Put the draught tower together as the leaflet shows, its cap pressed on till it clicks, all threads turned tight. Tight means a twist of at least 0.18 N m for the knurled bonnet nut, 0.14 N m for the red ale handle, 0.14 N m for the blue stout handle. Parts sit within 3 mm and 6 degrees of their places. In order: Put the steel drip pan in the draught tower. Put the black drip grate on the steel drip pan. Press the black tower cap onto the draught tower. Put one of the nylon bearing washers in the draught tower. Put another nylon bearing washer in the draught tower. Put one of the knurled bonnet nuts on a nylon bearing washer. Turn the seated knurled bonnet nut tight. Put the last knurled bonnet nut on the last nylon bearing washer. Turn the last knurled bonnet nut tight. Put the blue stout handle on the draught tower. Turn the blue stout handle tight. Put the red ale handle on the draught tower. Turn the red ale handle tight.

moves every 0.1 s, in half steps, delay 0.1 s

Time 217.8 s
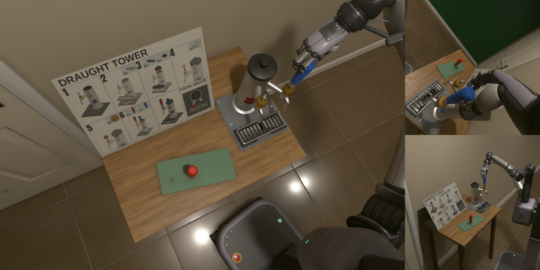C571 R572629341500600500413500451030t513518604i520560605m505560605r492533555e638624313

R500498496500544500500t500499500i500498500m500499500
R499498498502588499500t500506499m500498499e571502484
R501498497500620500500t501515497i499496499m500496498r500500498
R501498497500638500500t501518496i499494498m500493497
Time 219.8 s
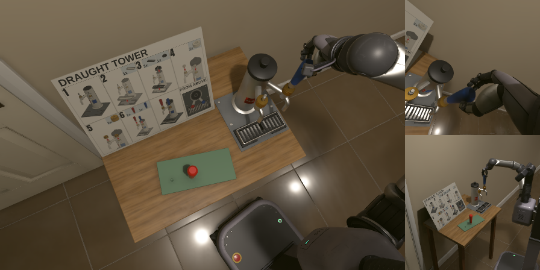C571 R572629341500600499492501600034t511516604i520562605m505562605r492534550e642607298

R499498498502376499500t501499500i500501500r500500504
R499498498501374502500m501501500r500500504
R499498498500374500500r500500503e517554536
R499500498501374502500
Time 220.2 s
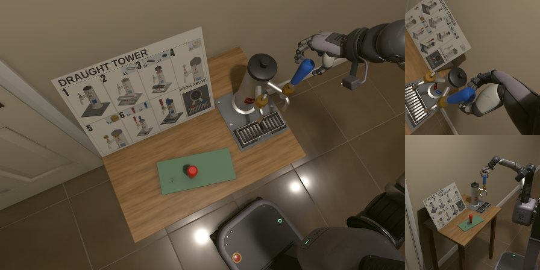C571 R572629340501600499428501570036t512515604i520563605m505564605r492533554e652617303

R498500501501374502500
R498500501501374502500t500499500
R497498499500374500500
R498498496500374500500e417510531
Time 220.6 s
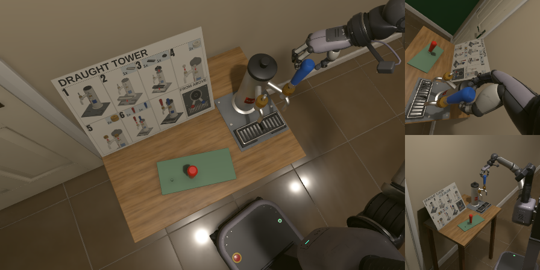C571 R572629341500600500400500506036t512515604i520563605m506564605r492533555e650623309

R498498496501392502500t500505500i500495500m500495500
R498500496501424502500
R499500498501458502500m500495500
Rt500499500
